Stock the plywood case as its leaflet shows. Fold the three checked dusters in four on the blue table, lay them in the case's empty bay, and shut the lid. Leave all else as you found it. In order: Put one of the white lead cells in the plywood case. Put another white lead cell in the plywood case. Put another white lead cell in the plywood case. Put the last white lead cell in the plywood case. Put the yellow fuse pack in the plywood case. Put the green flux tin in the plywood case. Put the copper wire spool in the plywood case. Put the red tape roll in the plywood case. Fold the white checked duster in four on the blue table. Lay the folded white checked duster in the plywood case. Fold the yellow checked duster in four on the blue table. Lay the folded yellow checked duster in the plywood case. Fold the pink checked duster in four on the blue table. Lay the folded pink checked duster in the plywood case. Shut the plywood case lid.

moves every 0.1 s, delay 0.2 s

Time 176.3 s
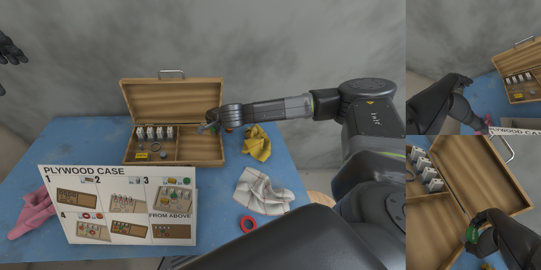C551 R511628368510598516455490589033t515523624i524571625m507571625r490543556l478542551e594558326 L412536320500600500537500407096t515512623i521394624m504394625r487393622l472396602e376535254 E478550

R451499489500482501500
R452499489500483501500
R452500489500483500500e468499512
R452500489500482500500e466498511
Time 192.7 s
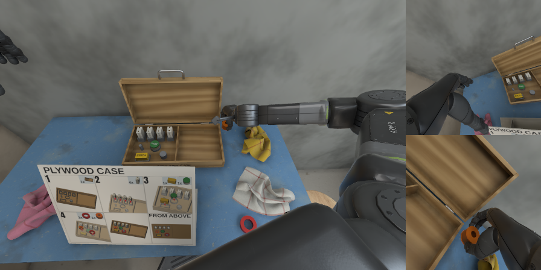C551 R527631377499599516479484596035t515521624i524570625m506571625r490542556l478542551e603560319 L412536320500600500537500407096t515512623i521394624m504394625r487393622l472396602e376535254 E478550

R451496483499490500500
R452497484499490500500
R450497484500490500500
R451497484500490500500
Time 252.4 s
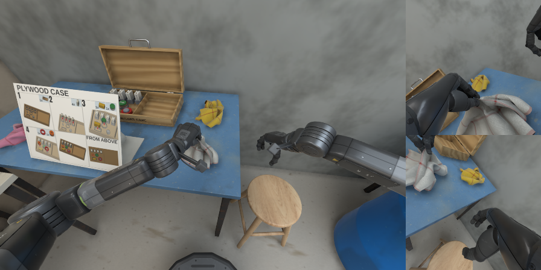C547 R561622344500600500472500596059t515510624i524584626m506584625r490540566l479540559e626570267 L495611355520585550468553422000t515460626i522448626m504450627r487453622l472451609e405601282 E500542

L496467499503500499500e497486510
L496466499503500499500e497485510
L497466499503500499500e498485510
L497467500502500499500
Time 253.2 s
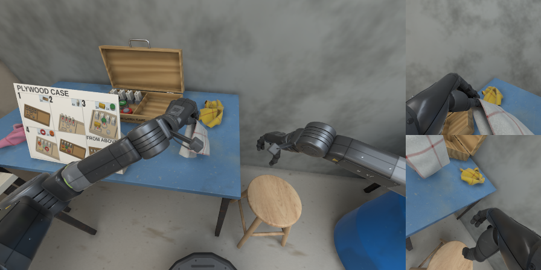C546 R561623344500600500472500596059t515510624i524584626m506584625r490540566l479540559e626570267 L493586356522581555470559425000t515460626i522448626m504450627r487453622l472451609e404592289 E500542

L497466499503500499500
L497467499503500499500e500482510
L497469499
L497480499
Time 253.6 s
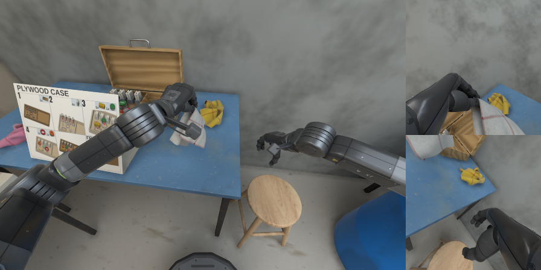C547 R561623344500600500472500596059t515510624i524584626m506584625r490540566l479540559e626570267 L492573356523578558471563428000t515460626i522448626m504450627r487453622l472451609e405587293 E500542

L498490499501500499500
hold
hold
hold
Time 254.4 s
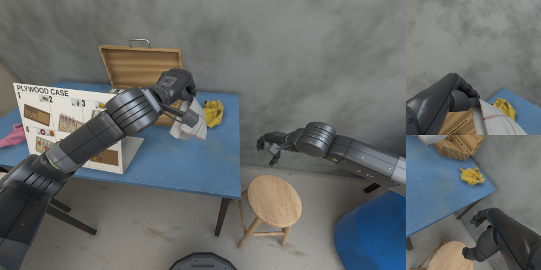C547 R561623344500600500472500596059t515510624i524584626m506584625r490540566l479540559e626570267 L491564356524576560472564429000t515460626i522448626m504450627r487453622l472451609e404582295 E500542

hold
hold
hold
L499499499
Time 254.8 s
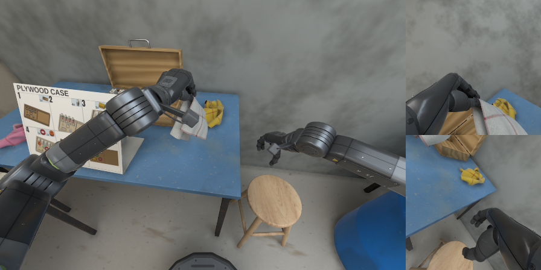C547 R561623344500600500472500596059t515510624i524584626m506584625r490540566l479540559e626570267 L491564356524576560472564429000t515460626i522448626m504450627r487453622l472451609e404582295 E500542

hold
hold
hold
hold
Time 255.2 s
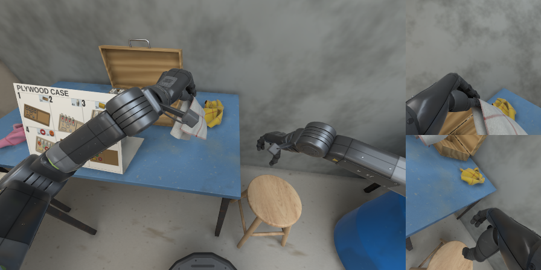C547 R561623344500600500472500596059t515510624i524584626m506584625r490540566l479540559e626570267 L491564356524576560472564429000t515460626i522448626m504450627r487453622l472451609e404582295 E500542

hold
hold
hold
hold
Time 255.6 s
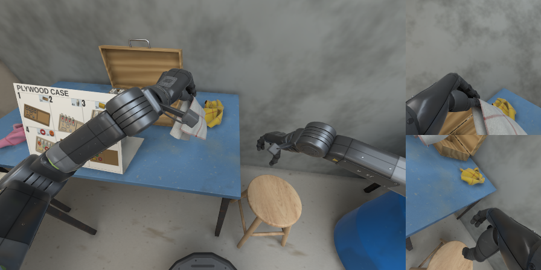C547 R561623344500600500472500596059t515510624i524584626m506584625r490540566l479540559e626570267 L491564356524576560472564429000t515460626i522448626m504450627r487453622l472451609e404582295 E500542

hold
hold
hold
hold
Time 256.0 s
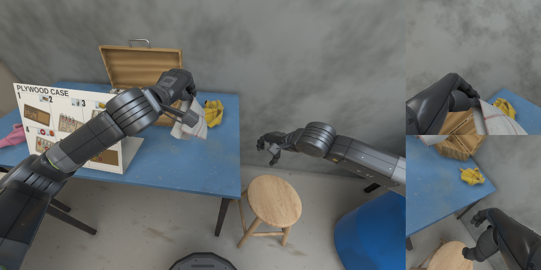C547 R561623344500600500472500596059t515510624i524584626m506584625r490540566l479540559e626570267 L491564356524576560472564429000t515460626i522448626m504450627r487453622l472451609e404582295 E500542

hold
hold
hold
hold
hold
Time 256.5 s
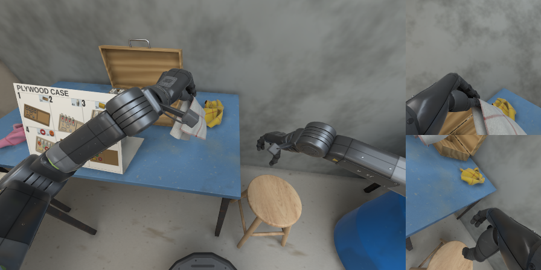C547 R561623344500600500472500596059t515510624i524584626m506584625r490540566l479540559e626570267 L491564356524576560472564429000t515460626i522448626m504450627r487453622l472451609e404582295 E500542

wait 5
R496488501502500506500t500504500i500496500m500496500 L499495499
R493477504503500512500i500498500m500498500 L499491499
R491471505503499515500t500509499i499496499m500496499r500500498l500500498 L499488499
R491471505503499515500t499500500i500499500m500499500r500499500l500499500 L499489499
R491472505504499515500t500505500i500496500m500496500r500500499 L499490499
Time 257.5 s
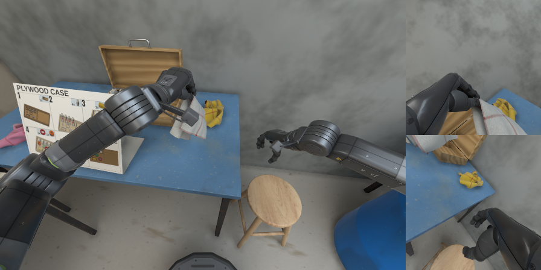C547 R560619345492600502472496596054t515512624i524581626m506581625r490540566l479540559e627569266 L491563356524576560472564429000t515460626i522448626m504450627r487453622l472451609e405581296 E500542

R491472505504500516500t500498500i500499500m500500501r500500501l500500501 L499489499
R491472505503499516500 L499488499
R491473505503499515500i500501500m500501500 L499489499
R491473506503499515500 L499489499
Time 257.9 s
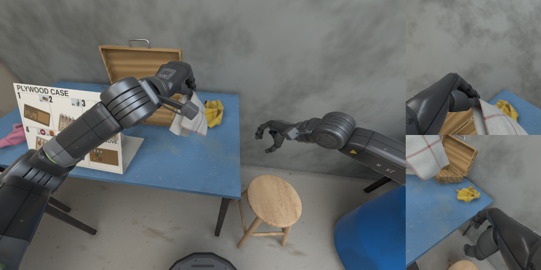C547 R555608347472596506473486595046t515517624i524578625m506578625r490540565l479539559e629567263 L491559356524576560472564429000t515460626i522448626m504450627r487453622l472451609e405579297 E500542

R491475505503500514500 L499489499
R494482503502500510500
L499496498
R498498499
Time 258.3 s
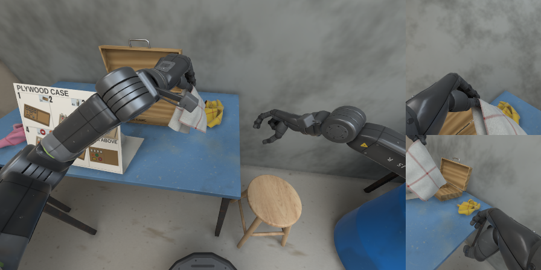C547 R551597350453588509476477594050t515514624i524579625m506579625r490540566l479539559e630566262 L491555356524576560472564429000t515460626i522448626m504450627r487453622l472451609e406576299 E500542

hold
L499499499
hold
hold
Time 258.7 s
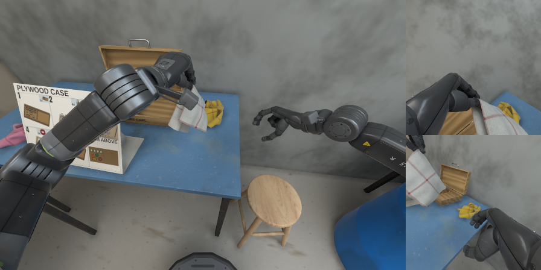C547 R551595350450586510477475594050t515514624i524579625m506579625r490540566l479539559e630566262 L491554356524576560472564429000t515460626i522448626m504450627r487453622l472451609e406576299 E500542

hold
hold
hold
hold
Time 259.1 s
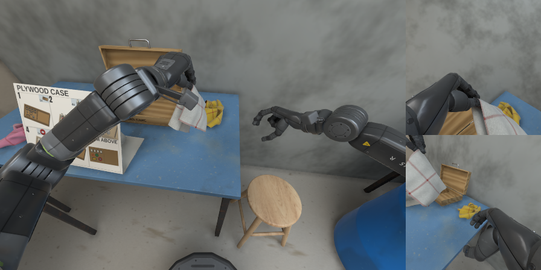C547 R551595350450586510477475594050t515514624i524579625m506579625r490540566l479539559e630566262 L491554356524576560472564429000t515460626i522448626m504450627r487453622l472451609e406576299 E500542

hold
hold
hold
hold
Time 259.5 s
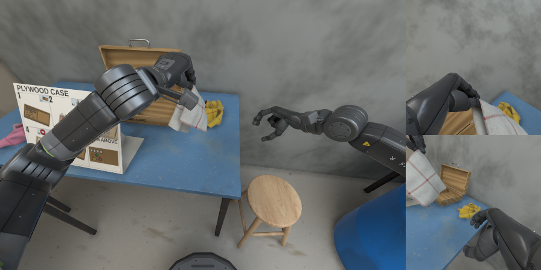C547 R551595350450586510477475594050t515514624i524579625m506579625r490540566l479539559e630566262 L491554356524576560472564429000t515460626i522448626m504450627r487453622l472451609e406576299 E500542

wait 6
R499499499499501501500
R497499498498502503500
R496499497496502505500
R494499496493503507500
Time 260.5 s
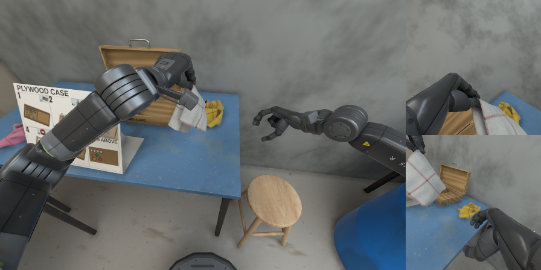C547 R550595350449585510478476594050t515514624i524579625m506579625r490540566l479539559e630566262 L491554356524576560472564429000t515460626i522448626m504450627r487453622l472451609e406576299 E500542

R493499496491505509500e500498501
R492499496488506512500e500497502
R491498496487507513500e500498502
R490499495484508515500e499500502
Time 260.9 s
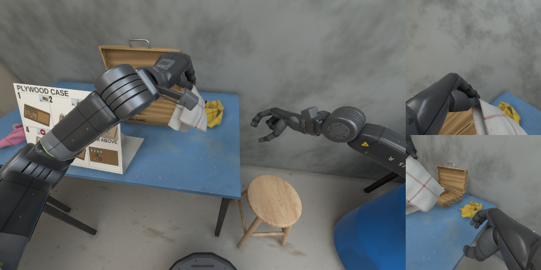C547 R548596349441580504485483597050t515514624i524579625m506579625r490540566l479539559e630567262 L491554356524576560472564429000t515460626i522448626m504450627r487453622l472451609e406576299 E500542

R489498494482509516500e499500502
R489498494480510518500e499499502
R488497495478511520500e499500503
R488497496475513521500e499500503
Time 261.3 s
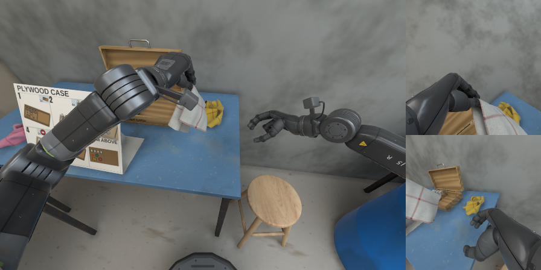C546 R544595347425566495498504600050t515514624i524579625m506579625r490540566l479539559e630566263 L491554356524576560472565429000t515460626i522448626m504450627r487453622l472451609e406576299 E500542

R489497496473514522500e499500503
R489496497471515522500e499499503
R490497498469515523500e498499504
R490497499466516524500e498500504
